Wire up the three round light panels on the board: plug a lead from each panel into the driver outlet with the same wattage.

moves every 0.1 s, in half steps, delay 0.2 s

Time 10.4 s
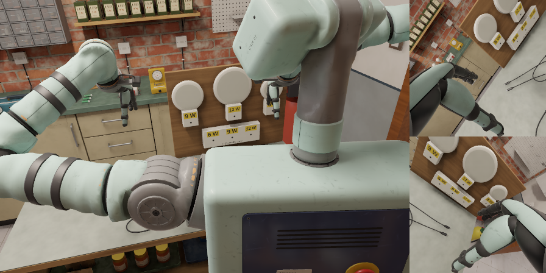C530 R544594438500600500501500600081t513490603i518589604m503590605e617535404 L444589428500600499498499400080t513510603i518411604m503411605e404577352

R502536499e499540509 L504536499e498546507
R501540497e498542511 L503538497e498552507
R503542497e499542513 L501540497e498554507
R503534497e500538511 L502534499e499546509
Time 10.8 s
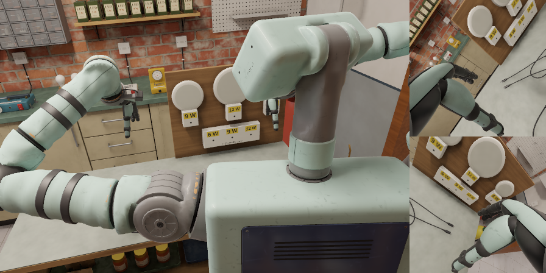C530 R544603438500600499501501600081t513490603i518589604m503590605e617544406 L445598428500600499498499400080t513510603i518411604m503411605e403589353

R501534497e500538511 L504534499e499544509
R502536499e499540513 L503536497e499546509
R502534499e499538513 L501534497e498544507
R503530497e500536511 L501528497e500540506
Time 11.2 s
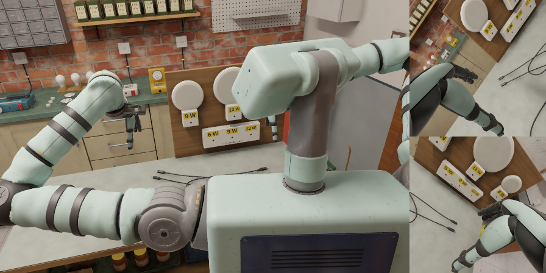C530 R544612438500600499501501600081t513490603i518589604m503590605e618553409 L445607429500600499498499400080t513510603i518411604m503411605e403599355

R503532497e500538511 L501532497e499544509
R501536497e499542513 L503536497e500548511
R502540499e499544515 L504540499e499550509
R504538499e499544515 L502538499e500548511
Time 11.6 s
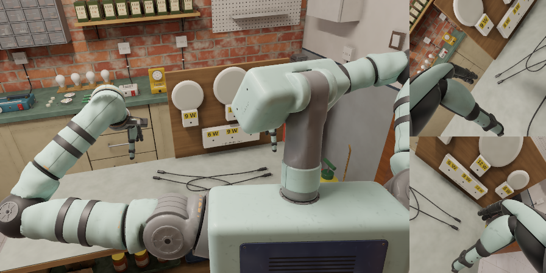C530 R544620438500600499501501600081t513490603i518589604m503590605e618561411 L444615429500600499498499400080t513510603i518411604m503411605e403610357

R503536497e499542515 L501534497e499548509
R500536496e497542516 L502534495e499546509
R500534496e497542514 L502534495e501546508
R503534497e499544515 L501534497e499548509
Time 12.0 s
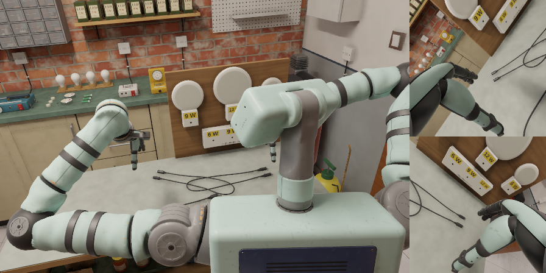C530 R545630438500600499501501600081t513490603i518589604m503590605e618571414 L444624429500600499498499400080t513510603i518411604m503411605e403621359

R503532497e499542515 L503532497e501544508
R503524497e500536511 L502524495500500500500e501538508
R502516495502500499500e500532506 L502514495e501530508
Re498520505 L502506495
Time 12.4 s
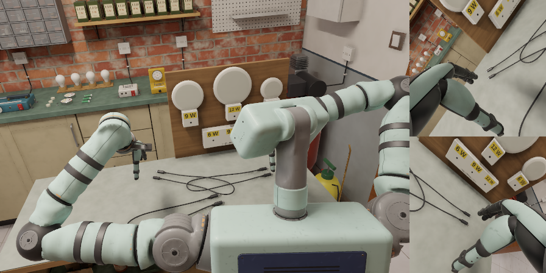C530 R545637438500600499501501600081t513490603i518589604m503590605e618580417 L444632428500600499498499400080t513510603i518411604m503411605e403631360

R502498495 L502500495500500500500
L502496495
hold
hold
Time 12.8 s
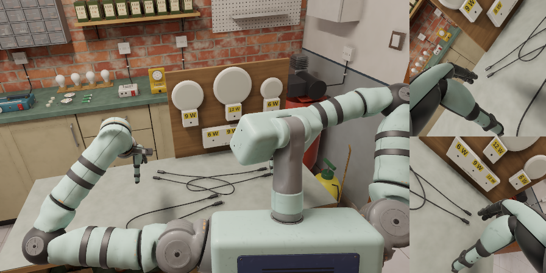C530 R545638438500600500501500600081t513490603i518589604m503590605e618581417 L444633428500600500498500400080t513510603i518411604m503411605e403633361

hold
B500498502
B498488511
B495473524
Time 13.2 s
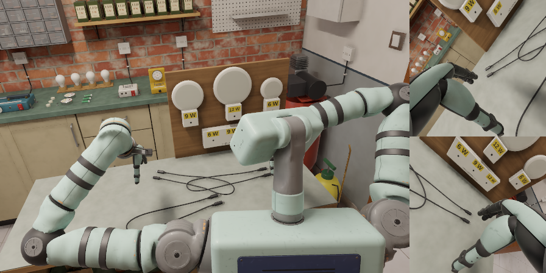C530 R545639438500600500501500600081t513490603i518589604m503590605e619582417 L444634428500600499498499400080t513510603i518411604m503411605e403633360

B493460536
B492451544
L509494497501500502500 B492448547
B493451545
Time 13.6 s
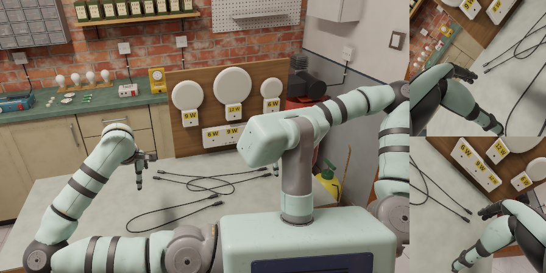C530 R549639435500600500493500600081t513490603i518589604m503590605e627582422 L450634417501600499507499400080t513510603i518411604m503411605e418632344

B494459538
B495471527
B498486513
hold
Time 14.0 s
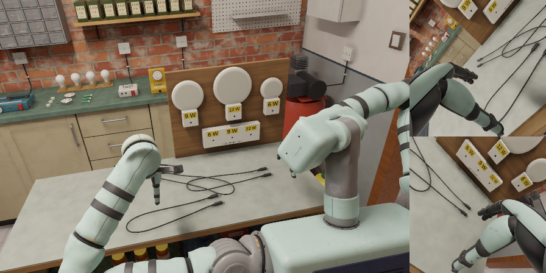C530 R558639433500600500480500598081t513490603i518589604m503590605e633582429 L462633402500600500520500402080t513510603i518411604m503411605e436633327

hold
hold
hold
hold
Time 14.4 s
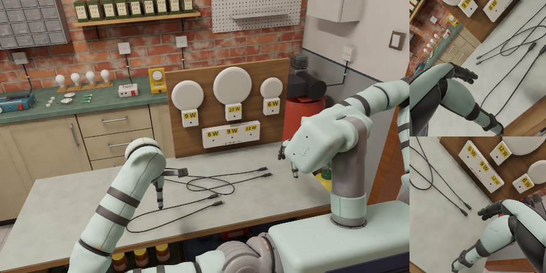C530 R557639433500600500479500598081t513490603i518589604m503590605e634582430 L461634401500600500521499402080t513510603i518411604m503411605e437633326

hold
hold
hold
hold
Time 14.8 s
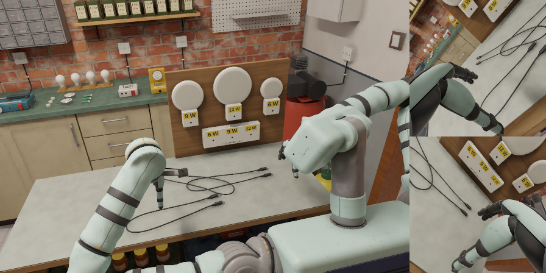C530 R558639433500600500479500598081t513490603i518589604m503590605e634582430 L462633401500600500521500402080t513510603i518411604m503411605e437633326

hold
Lm500503500
Li498500500m500520498
Li496500500m500543483
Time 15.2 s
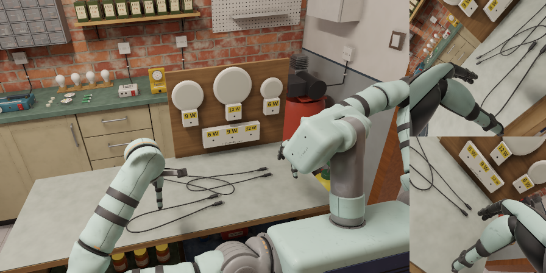C530 R557639433500600500479500598081t513490603i518589604m503590605e634582430 L462634401500600500521500402080t513510603i518411604m503411605e437633326

Li496500500m501547463
Li497500500m502531463
Lm502512476
hold
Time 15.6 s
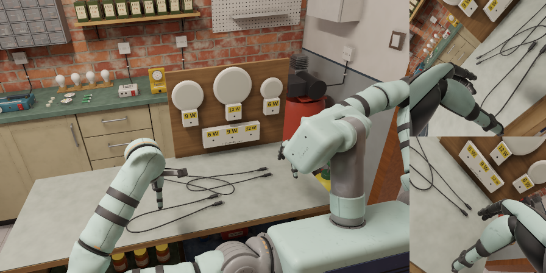C530 R557639433500600500479500598081t513490603i518589604m503590605e634582430 L462634401500600500521500402063t513510603i514411604m504458581e437633326

Lm500501495
hold
L502496499
L502496506504500499500
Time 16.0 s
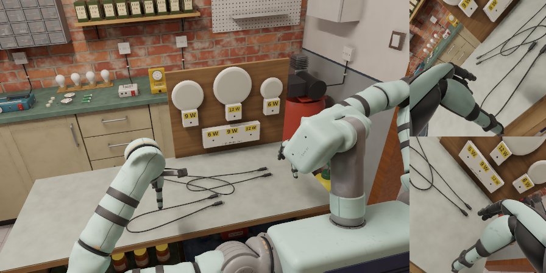C530 R557639433500600500479500598081t513490603i518589604m503590605e634582430 L462634401500600500521500402061t513511603i513411604m505463564e437633326

L502494516508500499500
L500492528513498500500
L499490539518498498500
L500486547525500497500e495514521
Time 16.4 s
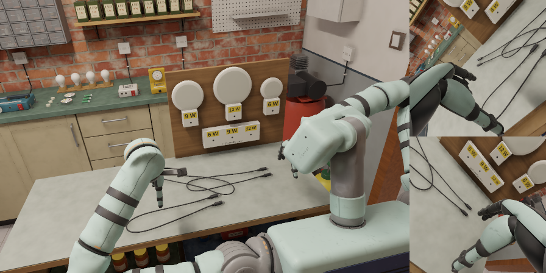C530 R557639433500600500479500598081t513490603i518589604m503590605e634582430 L462633404501600504521503402061t513511603i513411604m505463563e437633328

L500480558530502500500e493518526
L499476566535502502500e494514530
L500468575541504506500e493516533
Re497504503 L504496499500500500500e500498500
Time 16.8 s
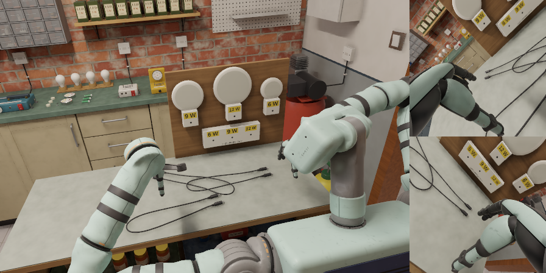C530 R557639433500600500479500598081t513490603i518589604m503590605e634582430 L461630417502597522521521405061t513511603i513411604m505463563e435636333

hold
hold
hold
L502498499
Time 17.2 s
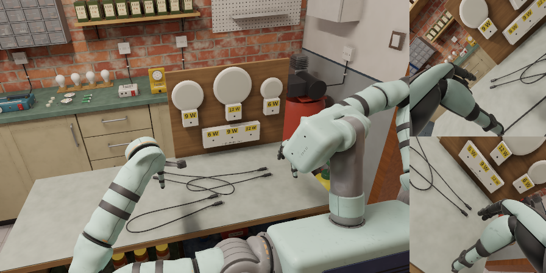C530 R557639433500600500479500598081t513490603i518589604m503590605e634582430 L461629419502597526521525405061t513511603i513411604m505463563e435635333

hold
R509494512501502502500
R518488532500504506500
R528482554500504511500
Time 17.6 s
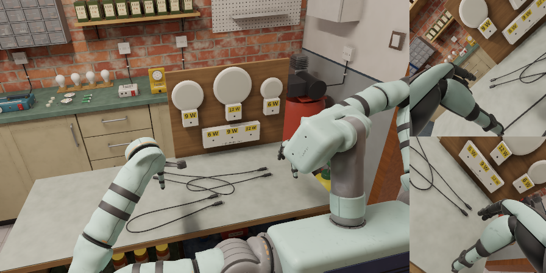C530 R558639434500600500479500598081t513490603i518589604m503590605e635582430 L461630419502597525521524405061t513511603i513411604m505463563e435635333

R539478571499506513500
R547472574499508513500
R553464568499508513500
R561456556499508515500
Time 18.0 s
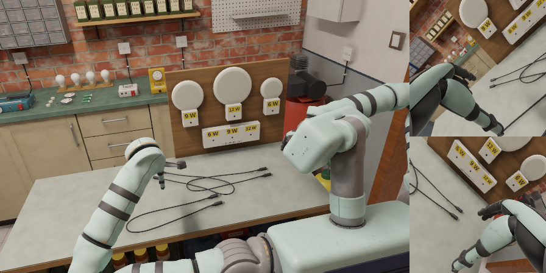C530 R564635447492600499483500599081t513490603i518589604m503590605e649587430 L461630419502597525521524405061t513511603i513411604m505463563e435635333

R568450545499508515500
R570448540499508513500
R570448538500508513500
R569448536500508513500
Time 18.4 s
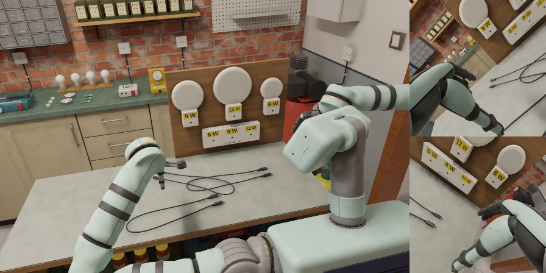C530 R577625459480598498489500599081t513490603i518589604m503590605e664592424 L461630419502597526521525405061t513511603i513411604m505463563e435636333

R571446536499508513500
R571448536498508511500
R571448538500508511500
R563452532500506511500
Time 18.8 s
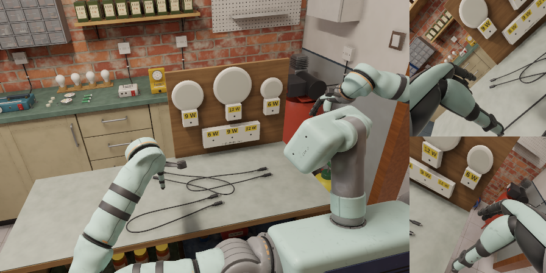C530 R593614468470595499495500600081t513490603i518589604m503590605e674596418 L461630419502597525521524405061t513511603i513411604m505463563e435636333

R550462526500506511500
R532476516
R512488504501502502500
hold
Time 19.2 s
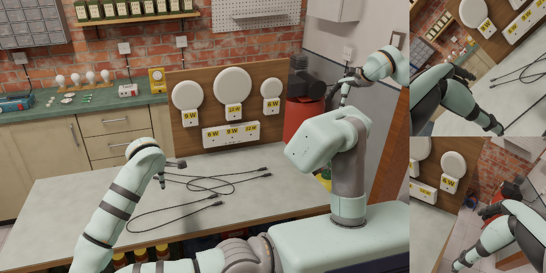C530 R605605475462593500499500600081t513490603i518589604m503590605e678598415 L462629419502597525521525405061t513511603i513411604m505463563e435636333

hold
R501498497
L501496497
hold
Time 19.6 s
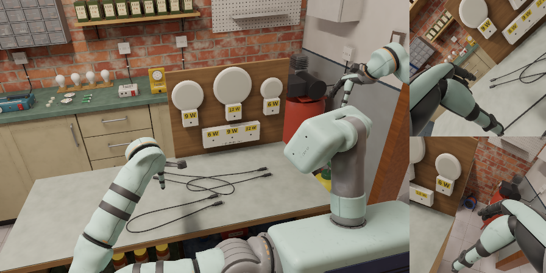C530 R606604475462593500500500600081t513490603i518589604m503590605e678598414 L461630419502597525521524405061t513511603i513411604m505463563e435636333

R503496497
hold
R501496497
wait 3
L500496500503500501500
L498494507506502504500
L497492516509504507500
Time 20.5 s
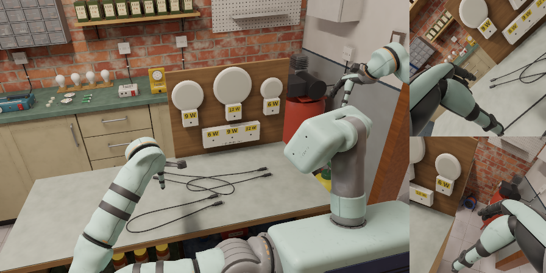C530 R606604475462593500500500600081t513490603i518589604m503590605e678598414 L461629419502597526521525405061t513511603i513411604m505463563e435636333

L496488523515504512500
L494484530521506516500
Re497500503 L493480539525508521500e496514518
L493474545529510526500e498518522
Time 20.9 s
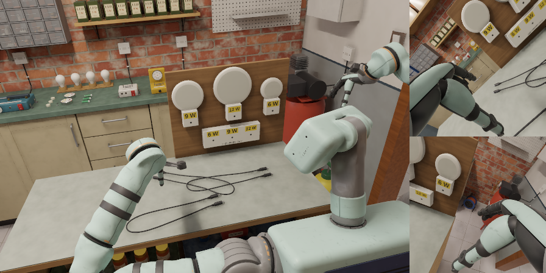C530 R606604475462593500500500600081t513490603i518589604m503590605e678598414 L460628424496594534516534408061t513511603i513411604m505463563e435637334

L497468550533512532500e497518527
R501496497e499494498 L502460552538514539500e496518529
L509452554543516546500e498520535
L522446554546518555500e498516535
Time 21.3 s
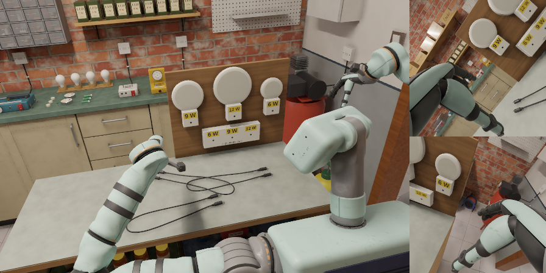C530 R606604475462593500500500600081t513490603i518589604m503590605e678598414 L458622436481581555499556417061t513511603i513411604m505463563e434640340

L534440551549520563500e498520541
L546432545552520572500e500520547
L557430539554518582500e502518551
L565428531556512592500
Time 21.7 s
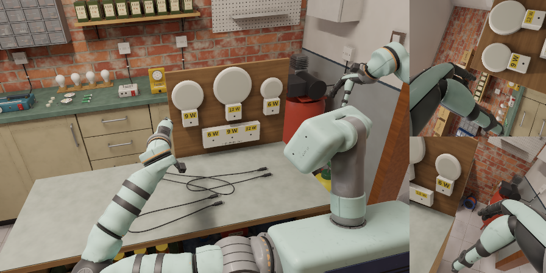C530 R606604475462593500500500600081t513490603i518589604m503590605e678598414 L463608449462544582460571443061t513511603i513411604m505463563e434643349

L570432523558504600500
L580438520561500608500
L595450514563496613500
L611466506564494615500
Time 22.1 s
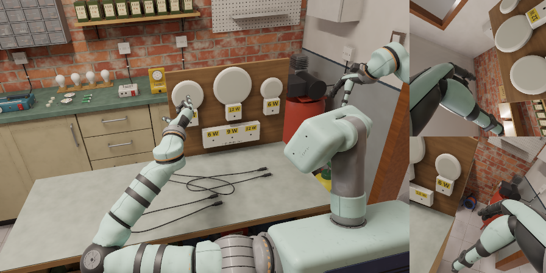C530 R606604475462593500500500600081t513490603i518589604m503590605e678597414 L478591456460476589413541472061t513511603i513411604m505463563e435644361

L624484501565492619500
L633504496568494620500
L633526496570496619500
L627548498570496619500e519474557
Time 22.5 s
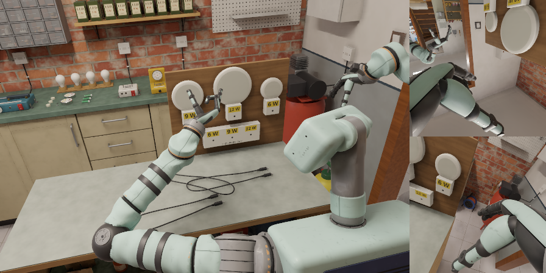C530 R606604475462593500500500600081t513490603i518589604m503590605e678597414 L504584457506420559409471469061t513511603i513411604m505463563e438641374

L614568503567498618500e523470556
L593582510564498615500e522466549
L573586513560500610500e526462546
L551586522556500605500e525460540
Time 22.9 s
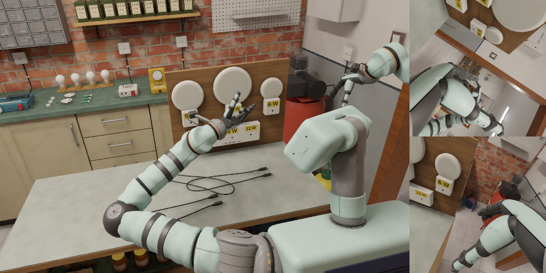C530 R606604475462593500500500600081t513490603i518589604m503590605e678597414 L533598456575436518458433439061t513511603i513411604m505463563e443634385

L529582528552500600500e523458532
L509574531547500593500e524460530
L495562534541500587500e522462526
L485548533535498577500e523462521
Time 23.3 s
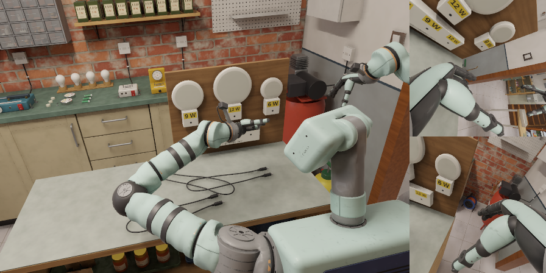C530 R606604475462593500500500600081t513490603i518589604m503590605e678597414 L544619461600504503505452412061t513511603i513411604m505463563e448625392

L479536531531498565500e518466515
L477524525525498557500e515472512
L480516520519496546500e513482512
L482508515514498533500
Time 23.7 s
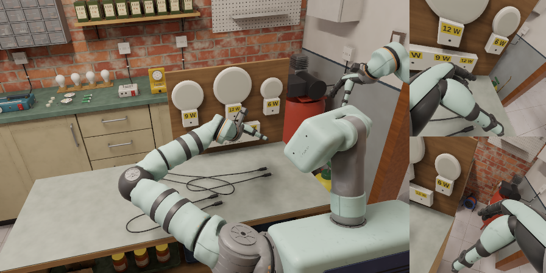C530 R606604475462593500500500600081t513490603i518589604m503590605e678597414 L540632469584553511522485404061t513511603i513411604m505463563e452618395

L487504511510498522500
L493498505
L497496499501500504500
L499496496
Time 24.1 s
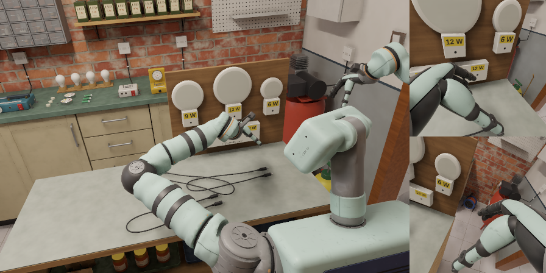C530 R606604475462593500500500600081t513490603i518589604m503590605e678598414 L536635473570569518526500403061t513511603i513411604m505463563e453616396

hold
hold
hold
hold
L497496497
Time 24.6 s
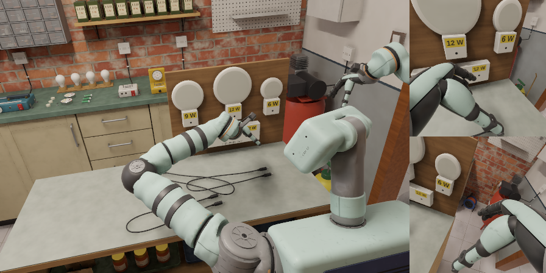C530 R606604475462593500500500600081t513490603i518589604m503590605e678598414 L536635473569570518526500403061t513511603i513411604m505463563e453615396

hold
hold
hold
L499532498t500496501i500504501
L499566498t500492501i500509500
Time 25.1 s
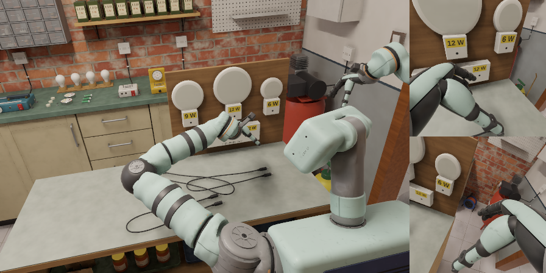C530 R606604475462593500500500600081t513490603i518589604m503590605e678598414 L535634473569570518525500403061t513511603i513411604m505463563e453615396

L499578496499498498500t500489496i500512494
L499572496t500487490i500514487
L500542496t500488487i500511487
L501510497t500490489i500510492
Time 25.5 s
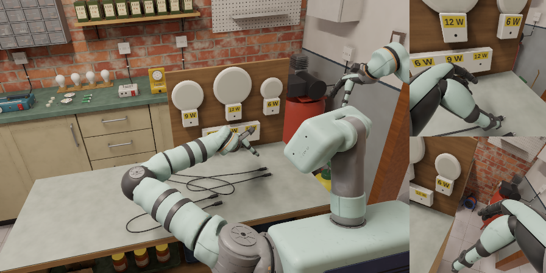C530 R606604475462593500500500600081t513490603i518589604m503590605e678598414 L535650473570569519526500404041t513498601i513426599m505463563e451624397

Lt501489494i501510498
Lt501490498i501511500
Lt500495499i500505500
Lt500498500i500504500
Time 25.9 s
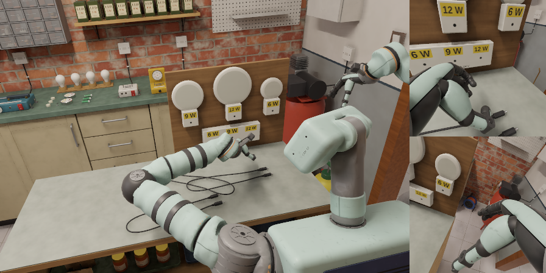C530 R606604475462593500500500600081t513490603i518589604m503590605e678598414 L535652473570569519526500404021t514485591i514439592m505463563e451624397

hold
Lt500499500
Lt500496500
hold
L513502501t500499499i500503499
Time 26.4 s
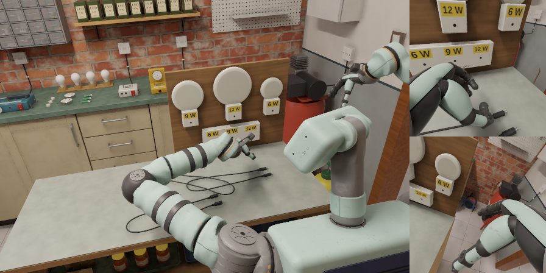C530 R606604475462593500500500600081t513490603i518589604m503590605e678598414 L535652473570569519526500404016t514482591i514442592m505463563e451624397

L534510506t500496499i501506498m500500498
L547524511501502502500t500500499i500501500m501500500
L552542513t501499500i500498500
L540556509m500500501
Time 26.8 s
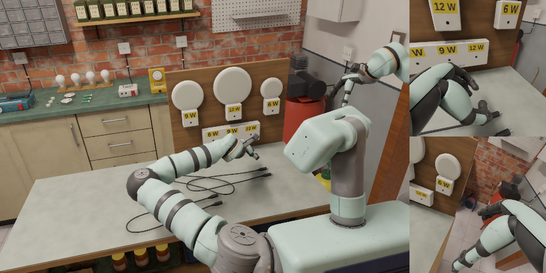C530 R606604475462593500500500600081t513490603i518589604m503590605e678598414 L542655474569570518526500403011t514478590i515446591m505463561e455627402

L518564502
L503558497
L499544496
L499528498
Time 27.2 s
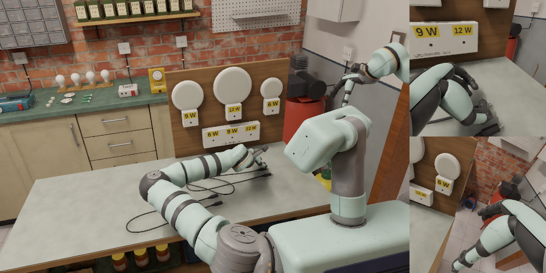C530 R606604475462593500500500600081t513490603i518589604m503590605e678598414 L547669476569570518525500403013t515478590i514443591m505464562e459635406

L499518498
L500510496
hold
L499498498
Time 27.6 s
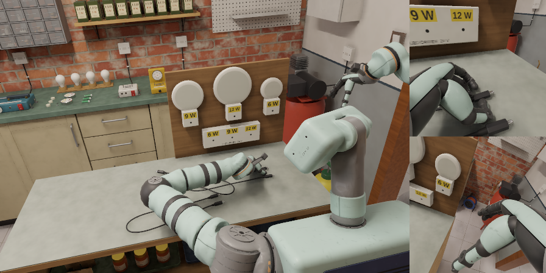C530 R606604475462593500500500600081t513490603i518589604m503590605e678598414 L547674476569570518525500403012t515478590i514443591m505464562e459639406

hold
hold
Lt500498500i500502500
Lt500496500i500504500
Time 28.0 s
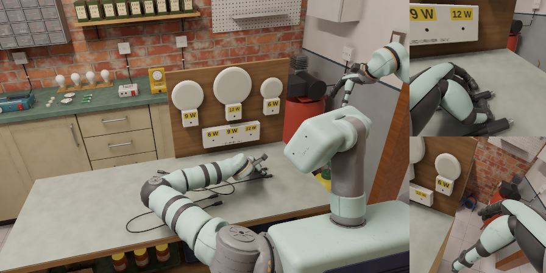C530 R606604475462593500500500600081t513490603i518589604m503590605e678598414 L547674476569570518525500403012t515478590i514443591m505464562e459639407

hold
Lt500496500i501504500
Li501504500
Li501504500
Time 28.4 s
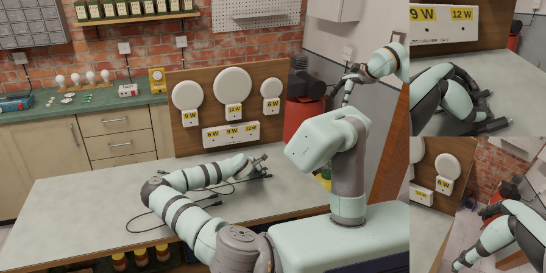C530 R606604475462593500500500600081t513490603i518589604m503590605e678598414 L547674476569570518525500403007t515475590i515446591m505464562e459639407

Lt499503500i500504500
Li500504500
Li500505500
Li500505500
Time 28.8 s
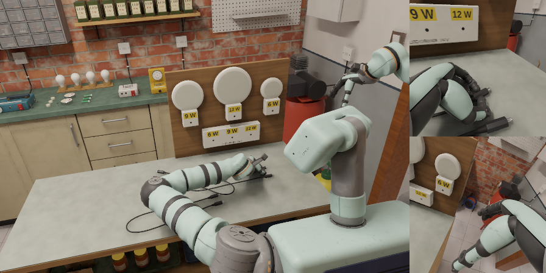C530 R606604475462593500500500600081t513490603i518589604m503590605e678598414 L547674476569570518525500403006t514476590i515451591m505464562e459639407

Li500505500
Lt500498499i500501499
Lt501493498i501505497m500500498
Lt501488496i502508494m500500497
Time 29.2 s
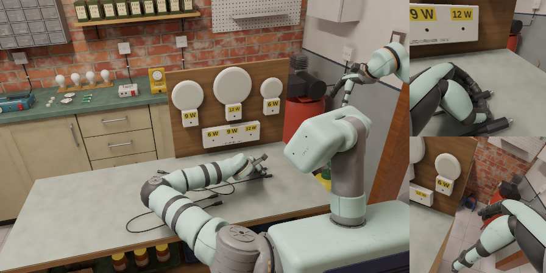C530 R606604475462593500500500600081t513490603i518589604m503590605e678598414 L547674476569570518525500403005t514477590i516455592m505464562e459639407

Lt501488495i502510493
Lt501488495i502512493m500500497
hold
Lm500500497
